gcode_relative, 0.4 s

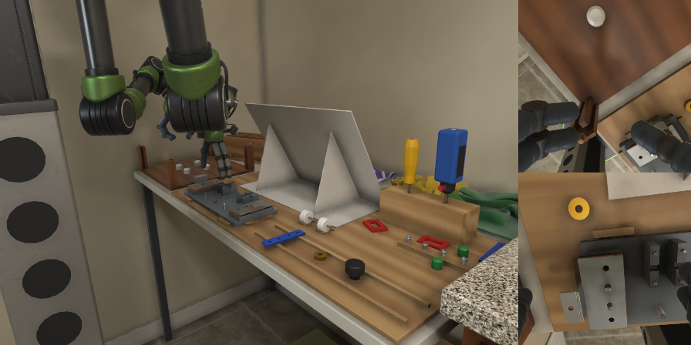R 360 257 84, -2 2 -100, 0 -100 -2, 126, tips 0 -75 145, 12 73 147, -12 73 147. L 326 423 159, 0 0 -100, 75 -66 0, 40, tips 0 29 129, 12 -28 131, -12 -28 131. Base. Camera -106 -692 366, 53 80 -28, 82 -57 -5

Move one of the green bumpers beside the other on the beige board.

T1 G91 G1 X1.2 Y-38.6 Z25.1 A0.0 B0.0 C-4.7 S106.1
T1 M100 (thumb) 0.0 12.4 0.1
T1 M100 (index) 0.0 -13.7 0.3
T1 M100 (middle) 0.0 -13.7 0.2
T2 G91 G1 X0.0 Y0.0 Z0.0 A0.0 B0.0 C0.0 S39.5
